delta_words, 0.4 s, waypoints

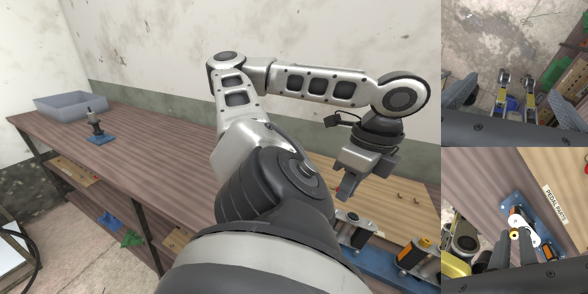R 266 281 271, 0 100 0, 83 0 55, 14. L -426 101 -84, 0 100 0, 27 0 96, 110. Base. Head -74 32. Camera 458, 0 52 85, 100 0 0

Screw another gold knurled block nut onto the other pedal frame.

R down 12 tipaway 0 close 6 B500500500 E501500
